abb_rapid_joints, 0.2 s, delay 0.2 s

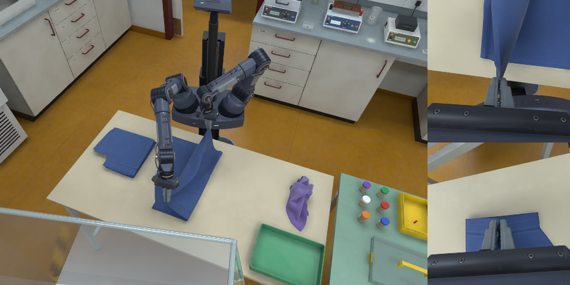R joints -7 62 -2 50 -26 41 35, 758 -142 104, 51 5 -86, -26 -94 -20, 6. L joints -27 26 21 105 -30 73 45, 352 22 204, 3 12 -99, -27 -96 -12, 3. Torso joints 484. Base. Camera 1451 80 1410, -63 -1 -77, -8 100 5
T_ROB_R: MoveAbsJ [-7.4,61.8,-1.9,50.4,-25.7,40.9,35.4], vmax, fine, tool0;
T_ROB_R: g_MoveTo 5.7;
T_ROB_L: MoveAbsJ [-26.5,26.0,20.7,104.6,-30.0,73.0,45.4], vmax, fine, tool0;
T_ROB_L: g_MoveTo 2.7;
Set_torso [484.1];
Set_base [0.0,0.0,0.0];

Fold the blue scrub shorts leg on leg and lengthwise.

T_ROB_R: MoveAbsJ [0.6,59.6,6.0,54.6,-20.1,35.0,29.7], vmax, fine, tool0;
T_ROB_R: g_MoveTo 7.0;
T_ROB_L: MoveAbsJ [-33.9,32.2,19.8,100.1,-33.6,78.5,52.5], vmax, fine, tool0;
T_ROB_L: g_MoveTo 0.0;
Set_base [0.0,0.3,0.0];
